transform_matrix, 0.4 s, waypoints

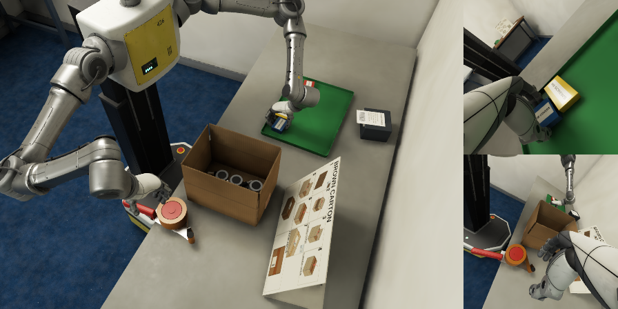R 462 -423 1083, -2 -17 -98, 11 98 -17, 60, tips 12 13 134, 25 89 135, 6 89 136, -11 89 131. L 505 285 804, 7 -10 -99, 100 3 7, 47, tips 13 -18 134, 25 -81 135, 7 -81 135, -11 -79 132. Base. Camera 964 -682 1992, -36 48 -80, 81 59 -1
right matrix: -0.994 0.108 -0.021 0.462 0.110 0.979 -0.172 -0.423 0.002 -0.174 -0.985 1.083; gripper: 0.060; thumb: 0.012 0.013 0.134; index: 0.025 0.089 0.135; middle: 0.006 0.089 0.136; ring: -0.011 0.089 0.131
left matrix: -0.020 0.997 0.071 0.505 0.995 0.027 -0.100 0.285 -0.102 0.068 -0.992 0.804; gripper: 0.047; thumb: 0.013 -0.018 0.134; index: 0.025 -0.081 0.135; middle: 0.007 -0.081 0.135; ring: -0.011 -0.079 0.132
base: 0.000 0.000 0.000

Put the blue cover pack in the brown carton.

right matrix: -0.994 0.110 -0.023 0.461 0.112 0.980 -0.166 -0.423 0.004 -0.168 -0.986 1.083; thumb: 0.013 0.013 0.134; middle: 0.006 0.090 0.136; ring: -0.011 0.089 0.132
left matrix: -0.020 0.997 0.070 0.506 0.995 0.027 -0.100 0.284 -0.101 0.068 -0.993 0.830; gripper: 0.031; thumb: 0.014 -0.032 0.132; index: 0.024 -0.074 0.134; middle: 0.007 -0.076 0.134; ring: -0.011 -0.077 0.131
